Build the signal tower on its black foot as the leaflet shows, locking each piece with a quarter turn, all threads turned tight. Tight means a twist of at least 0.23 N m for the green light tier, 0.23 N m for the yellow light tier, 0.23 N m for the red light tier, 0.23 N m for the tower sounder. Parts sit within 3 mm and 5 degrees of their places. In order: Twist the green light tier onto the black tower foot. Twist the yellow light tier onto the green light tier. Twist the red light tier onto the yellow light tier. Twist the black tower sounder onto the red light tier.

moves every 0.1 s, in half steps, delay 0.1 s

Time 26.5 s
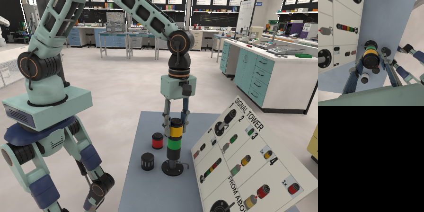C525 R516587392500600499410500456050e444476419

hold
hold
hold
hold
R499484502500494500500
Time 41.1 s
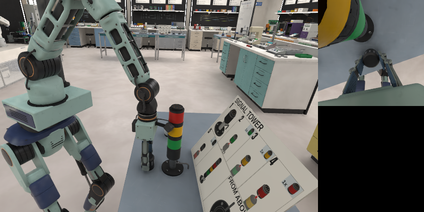C525 R492624394500600500485500401048e446482408

R499428502500486500500
R498410503500484500500
R497402505502482501500
R497402505502482501500
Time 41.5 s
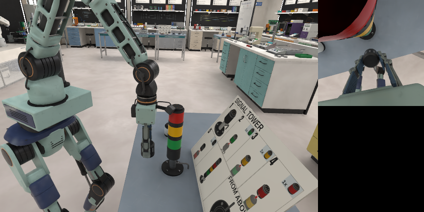C525 R492607394501600500496500400048e437473411

R498402506502482501500
R499400509499482502500
R500400512499482502500
R502404511502482501500
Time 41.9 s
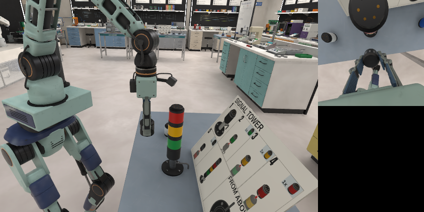C525 R492585396500600499510499401048e424465415

R510402511502482501500
R514404511499482502500
R526404512500482500500
R537410509502482501500
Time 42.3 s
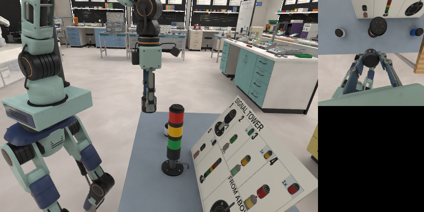C525 R494563399500600500524500403048e416461420

R553424503502482501500
R569440497500482500500
R577462488500484500500
R577484480500484500500
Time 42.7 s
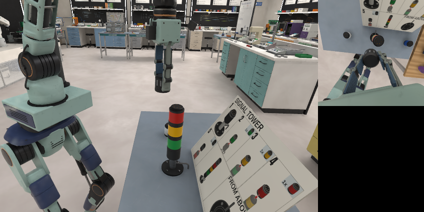C525 R506547399500600500537500407048e420463419

R566500478500488500500
R548508481499492497500
R528508487499494497500
R512504493
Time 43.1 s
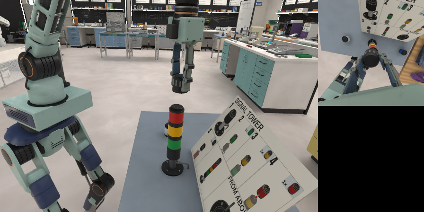C525 R519547395499600500545501411048e433470413

R505502496
hold
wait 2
R502500501
hold
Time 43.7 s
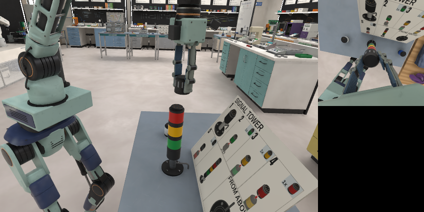C525 R520547394500600500546500411048e434471413

R500500500
hold
R498502499
R493512496
R487524494
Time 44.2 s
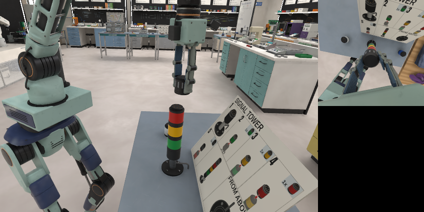C525 R520548394500600500546500411048e434471413

R484534492
R485536493
R492536495
R497530498
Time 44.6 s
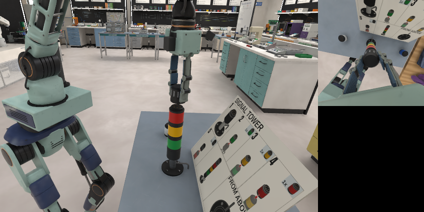C525 R516555392500600500546500411048e433470412

R500522500
R499516502
R499512502
R500510500
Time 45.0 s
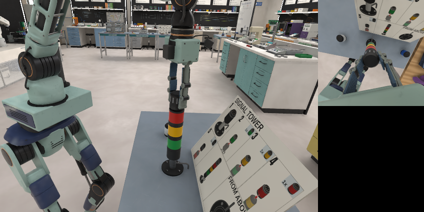C525 R516560392500600500546500411048e433471412

hold
hold
R502504501500532500500
R502506501500568500500
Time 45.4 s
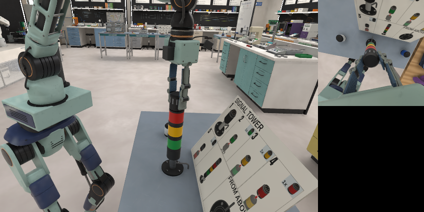C525 R516561392500600500543500410048e433471412

R502506501500590500500
R502506501500600500500
R502506501500604500500
R500506500501602498500
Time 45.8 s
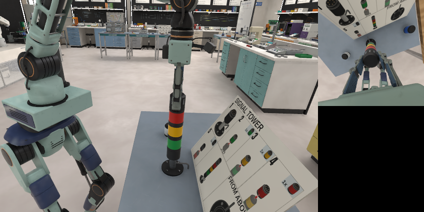C525 R516561392500600500475500403048e434471415

R500506500501596498500
R503506499500580500500
R503506499500562500500
R501504498501542498500
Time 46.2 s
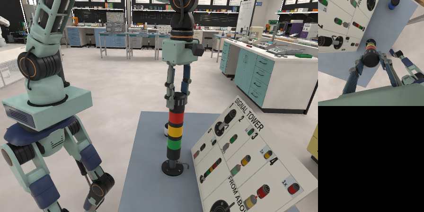C525 R516561392500600500421500439048e436471418

R501504498501530498500
R501504498500524500500
R501504498500516500500
R501504498501510498500
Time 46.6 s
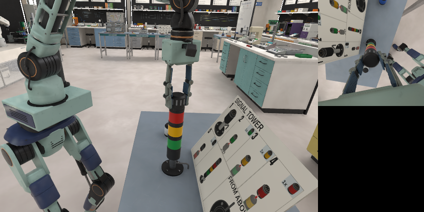C525 R516561392500600500411500455049e436471419

R500500500500500500500
hold
hold
hold
hold
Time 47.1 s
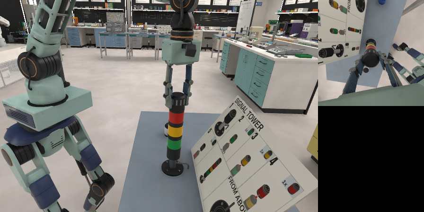C525 R516561392500600500410500456048e436470420

R501500498500500500528
hold
hold
hold
hold
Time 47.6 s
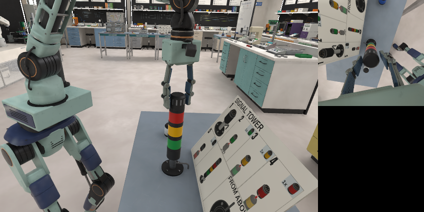C525 R516561392500600500410500456070e436471419

hold
R499498502
R499484502
R496466502
R486446503
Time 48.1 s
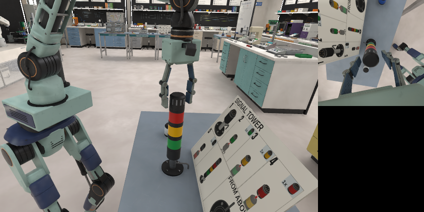C525 R516560392500600500410500456077e435470420

R476432508
R462430511
R453436515
R450452515
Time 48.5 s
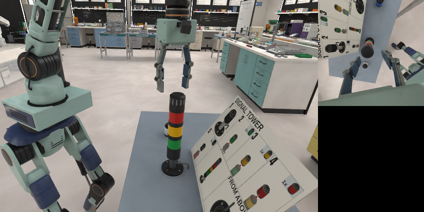C525 R511546394500600500410500456076e428466422

R454464516
R466476512
R477486506
R488496504
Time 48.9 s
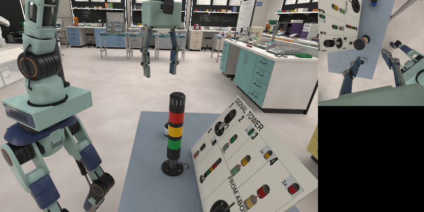C525 R501537397500600500410500456076e418461425

hold
R500500500
hold
hold
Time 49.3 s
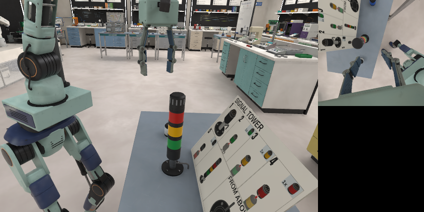C525 R500537398500600500410500455076e417461425

hold
hold
hold
hold
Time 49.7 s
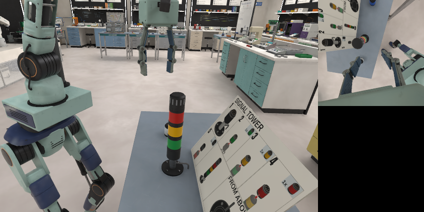C525 R500537398500600500410500456076e417461425

hold
hold
hold
hold
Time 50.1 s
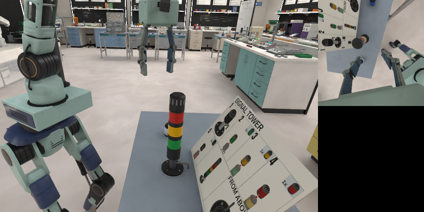C525 R500537398500600500410500456076e417461425

done
